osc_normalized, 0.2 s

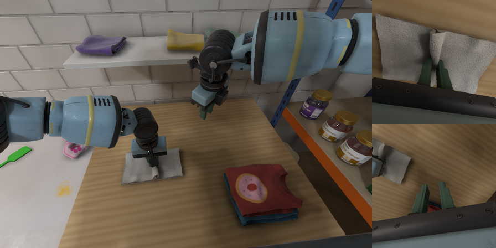R 542 -112 1052, 20 0 -98, 68 -72 14, 22. L 494 80 860, 1 0 -100, -4 100 0, 11. Base. Head -6 45. Camera 151 -8 1393, 71 -7 -70, -10 -100 0

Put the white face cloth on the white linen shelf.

[0.000, 0.000, 0.000, 0.000, 0.000, 0.000, 0.60, 0.000, 0.000, 0.000, 0.000, 0.000, 0.000, 0.88, 0.000, 0.000, 0.000, 0.000, 0.000]
